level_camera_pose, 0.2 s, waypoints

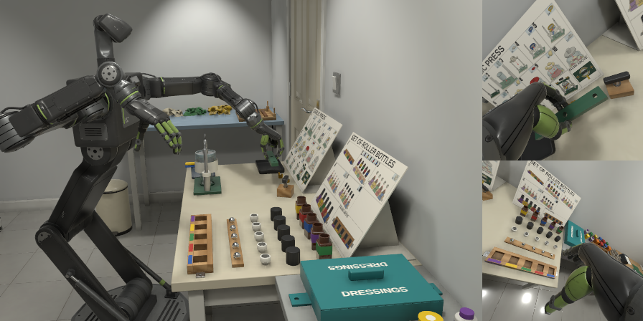R -236 286 1143, -1 100 1, 98 1 -18, 96, tips 15 -12 123, 21 106 124, 4 106 125, -13 107 122, -28 104 102. L 110 479 1714, -1 100 0, -100 -1 -8, 23, tips 15 -27 124, 24 -65 125, 7 -65 125, -10 -42 57, -22 -42 52. Base. Camera 597, -1 28 96, 100 3 0
R441571536499600501598501482096t500500500i500500500m500500500r500500500l500500500 L527620679499600500400499492023t500500500i500500500m500500500r500500500l500500500 B500500500

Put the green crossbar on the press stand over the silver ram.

R441572535499600501598501482096 L528620678499600500400499492008t501479494i498510497m499510496l500500499 B497510500
